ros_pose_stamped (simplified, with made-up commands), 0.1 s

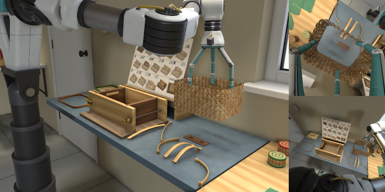R 493 -524 247, 0 -6 -100, 10 99 -6, 149, tips 0 -83 200, 68 42 200, -68 42 200. Base. Camera -349 -977 483, 70 66 -28, 69 -73 0
pose: {position: {x: 0.4935, y: -0.5241, z: 0.2475}, orientation: {x: -0.049, y: -0.998, z: 0.029, w: 0.001}}
gripper: {position: 0.1490}
thumb: {thumb_x: 0.0000, thumb_y: -0.0832, thumb_z: 0.1996}
index: {index_x: 0.0676, index_y: 0.0421, index_z: 0.2002}
middle: {middle_x: -0.0681, middle_y: 0.0417, middle_z: 0.2004}
base: {forward: 0.0000, left: 0.0000, turn_left: 0.000}

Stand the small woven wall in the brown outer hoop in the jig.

pose: {position: {x: 0.4930, y: -0.5210, z: 0.2496}, orientation: {x: -0.049, y: -0.998, z: 0.030, w: 0.000}}
gripper: {position: 0.1749}
thumb: {thumb_x: 0.0000, thumb_y: -0.0838, thumb_z: 0.1998}
index: {index_x: 0.1016, index_y: 0.0461, index_z: 0.1892}
middle: {middle_x: -0.1011, middle_y: 0.0457, middle_z: 0.1894}
base: {forward: -0.0008, left: 0.0300, turn_left: 0.001}
